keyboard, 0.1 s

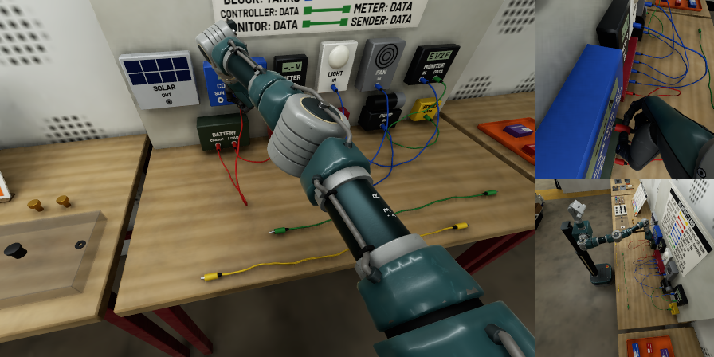R -89 344 660, -40 81 42, 91 41 8, 2, tips 18 34 106, 21 57 108, 7 45 63, -11 43 55, -22 42 51. Base. Head -12 45. Camera 522, 0 71 71, 100 0 0

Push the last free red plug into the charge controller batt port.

> x2 thumb 1 2 -1 index 1 -1 -1
